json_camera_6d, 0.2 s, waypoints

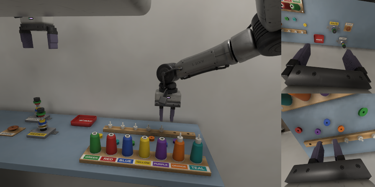R 102 91 681, -2 96 26, -99 -5 12, 29. L -365 -176 629, -2 96 27, -98 -8 19, 94. Base. Camera 378, 2 -96 -27
{"right": {"position": [0.102, 0.091, 0.681], "rotation": [-0.126, 0.258, -0.958, -0.992, -0.054, 0.116], "gripper": 0.029}, "left": {"position": [-0.365, -0.176, 0.629], "rotation": [-0.202, 0.261, -0.944, -0.979, -0.078, 0.187], "gripper": 0.094}, "base": [0.000, 0.000, 0.000]}

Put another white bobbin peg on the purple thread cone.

{"right": {"position": [0.094, 0.102, 0.721], "rotation": [-0.125, 0.263, -0.957, -0.992, -0.054, 0.115], "gripper": 0.029}, "left": {"position": [-0.365, -0.176, 0.629], "rotation": [-0.202, 0.261, -0.944, -0.979, -0.077, 0.188], "gripper": 0.094}, "base": [0.000, 0.000, 0.000]}
